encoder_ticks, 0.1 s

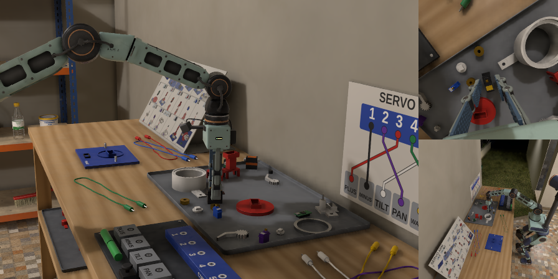R joints 6 57 -12 56 10 68 0, 669 -132 45, -1 0 -100, 28 96 0, 38. Torso joints 288. Base. Camera 95 -1373 540, 39 88 -25, 91 -40 1
2117,2701,1914,2689,2167,2819,2045,38,288,0,0,2048

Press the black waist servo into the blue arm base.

2118,2701,1914,2691,2167,2816,2044,38,289,0,0,2048
